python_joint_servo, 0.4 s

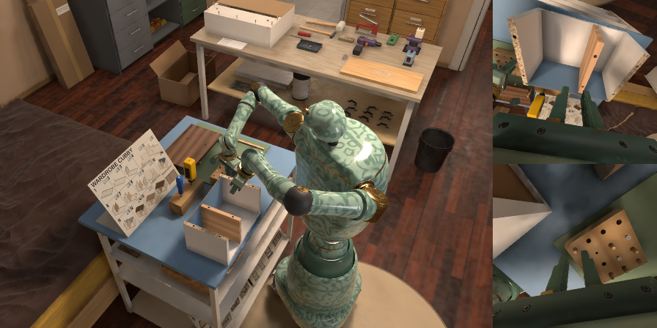R joints 65 91 -83 126 98 -80 -134, 320 -409 86, 0 2 -100, 26 -96 -2, 22. L joints 124 0 -101 98 -103 71 -152, 419 -137 300, 24 -30 -92, 79 61 1, 22. Torso joints 304. Base. Camera 899 946 1562, -32 -65 -69, -90 44 0
right.servo_j([1.130, 1.587, -1.450, 2.201, 1.703, -1.400, -2.347])
right.gripper.move(0.022)
left.servo_j([2.162, -0.009, -1.757, 1.711, -1.793, 1.244, -2.660])
left.gripper.move(0.022)
torso.move(0.304)
base.move(0.000, 0.000, 0.000)

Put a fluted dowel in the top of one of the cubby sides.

right.servo_j([1.115, 1.571, -1.460, 2.186, 1.674, -1.376, -2.348])
left.servo_j([2.162, -0.009, -1.758, 1.710, -1.793, 1.244, -2.661])
